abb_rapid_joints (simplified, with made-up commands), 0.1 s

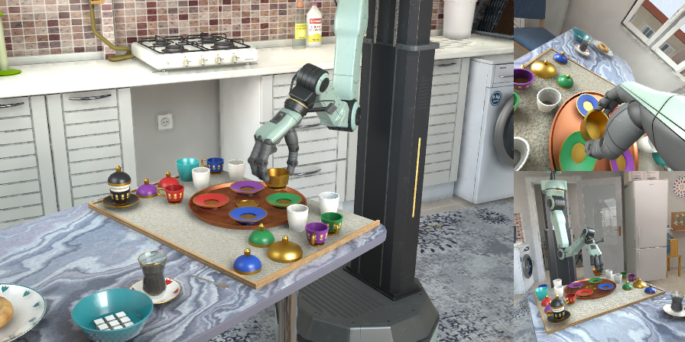R joints -34 2 123 -20 -93 28, 497 216 117, 0 0 -100, 100 -1 0, 62, tips 20 15 149, 31 96 150, 8 97 149, -14 51 68. Torso joints 616. Base. Camera 1379 1518 671, -50 -80 -33, -85 53 0
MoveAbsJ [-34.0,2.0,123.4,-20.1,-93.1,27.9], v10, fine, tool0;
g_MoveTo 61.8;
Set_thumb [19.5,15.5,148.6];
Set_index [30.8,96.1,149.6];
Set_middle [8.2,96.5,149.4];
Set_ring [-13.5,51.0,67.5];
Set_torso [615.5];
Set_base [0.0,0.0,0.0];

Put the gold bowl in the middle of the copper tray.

MoveAbsJ [-26.7,1.5,120.6,-16.5,-87.7,23.2], v400, fine, tool0;
g_MoveTo 46.8;
Set_thumb [20.5,26.5,147.6];
Set_index [30.3,90.8,149.2];
Set_middle [8.1,91.0,148.4];
Set_ring [-13.5,52.0,67.5];
Set_base [0.1,0.0,0.0];
